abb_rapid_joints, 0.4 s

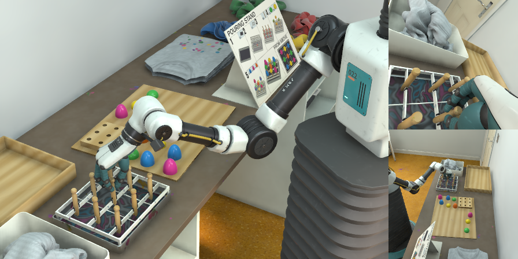R joints 36 2 84 0 -77 -1, 627 -249 96, 6 -4 -100, 100 0 6, 3, tips 15 37 124, 24 53 125, 6 56 125, -10 43 56, -22 42 51. Torso joints 340. Base. Camera 921 855 1025, -36 -75 -56, -90 43 0
MoveAbsJ [36.0,1.7,84.1,0.0,-77.3,-1.2], vmax, fine, tool0;
g_MoveTo 2.5;
Set_thumb [15.3,36.9,123.6];
Set_index [23.7,52.9,124.9];
Set_middle [5.8,56.0,124.6];
Set_ring [-10.1,43.0,55.9];
Set_little [-21.8,41.5,51.0];
Set_torso [339.7];
Set_base [0.0,0.0,0.0];

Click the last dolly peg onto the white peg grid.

MoveAbsJ [35.1,1.6,82.4,-0.4,-75.2,-1.3], vmax, fine, tool0;
g_MoveTo 0.0;
Set_thumb [16.6,51.4,118.8];
Set_index [22.1,46.3,122.2];
Set_middle [5.8,48.6,121.3];
Set_ring [-10.2,43.3,55.7];
Set_little [-21.4,41.5,51.2];
